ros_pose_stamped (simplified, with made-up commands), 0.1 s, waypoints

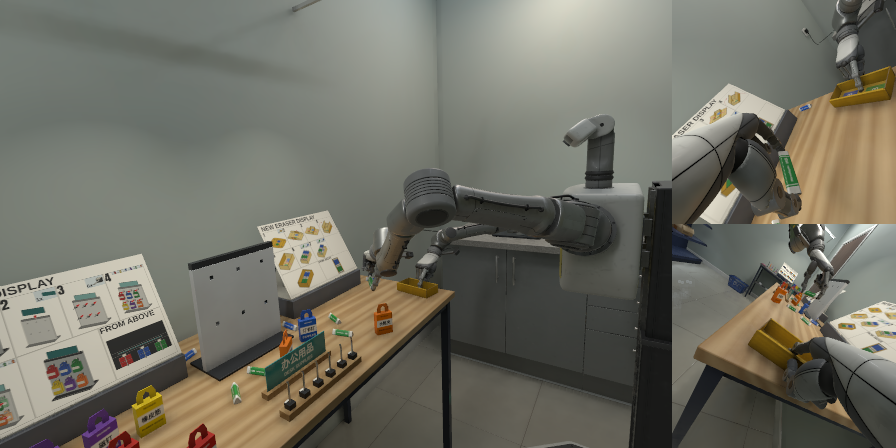R 644 -130 -4, 4 20 -98, 18 96 20, 0, tips 27 85 102, 31 118 131, 5 43 70, -10 41 64. L 674 237 134, 28 -5 -96, -69 68 -24, 42, tips 12 -11 134, 16 -89 135, 7 -48 67, -11 -47 60. Base. Camera 5 1235 553, 62 -76 -17, -78 -62 -7
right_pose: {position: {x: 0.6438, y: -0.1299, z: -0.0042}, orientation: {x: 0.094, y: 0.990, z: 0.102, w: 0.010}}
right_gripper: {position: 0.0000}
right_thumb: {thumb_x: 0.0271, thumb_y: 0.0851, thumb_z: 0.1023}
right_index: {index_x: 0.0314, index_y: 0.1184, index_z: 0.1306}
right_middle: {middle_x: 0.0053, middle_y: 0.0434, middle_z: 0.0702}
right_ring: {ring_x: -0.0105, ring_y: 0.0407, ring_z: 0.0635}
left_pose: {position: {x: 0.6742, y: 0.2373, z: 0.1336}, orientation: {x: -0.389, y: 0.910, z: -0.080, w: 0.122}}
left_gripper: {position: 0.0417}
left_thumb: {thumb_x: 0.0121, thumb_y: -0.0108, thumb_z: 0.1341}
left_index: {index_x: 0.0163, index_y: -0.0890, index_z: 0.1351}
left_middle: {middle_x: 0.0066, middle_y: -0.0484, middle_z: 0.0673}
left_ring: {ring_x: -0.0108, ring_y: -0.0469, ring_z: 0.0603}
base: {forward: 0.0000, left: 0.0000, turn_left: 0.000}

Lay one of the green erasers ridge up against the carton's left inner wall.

right_pose: {position: {x: 0.6433, y: -0.1317, z: -0.0074}, orientation: {x: 0.095, y: 0.991, z: 0.090, w: 0.008}}
right_thumb: {thumb_x: 0.0275, thumb_y: 0.0849, thumb_z: 0.1025}
right_index: {index_x: 0.0306, index_y: 0.1157, index_z: 0.1327}
right_middle: {middle_x: 0.0057, middle_y: 0.0432, middle_z: 0.0703}
right_ring: {ring_x: -0.0105, ring_y: 0.0407, ring_z: 0.0634}
left_pose: {position: {x: 0.6724, y: 0.1084, z: 0.1407}, orientation: {x: -0.547, y: 0.834, z: 0.001, w: 0.071}}
left_gripper: {position: 0.0269}
left_thumb: {thumb_x: 0.0100, thumb_y: -0.0218, thumb_z: 0.1331}
left_index: {index_x: 0.0170, index_y: -0.0782, index_z: 0.1344}
left_middle: {middle_x: 0.0066, middle_y: -0.0484, middle_z: 0.0682}
left_ring: {ring_x: -0.0108, ring_y: -0.0470, ring_z: 0.0603}
base: {forward: -0.0003, left: -0.0007, turn_left: 0.000}
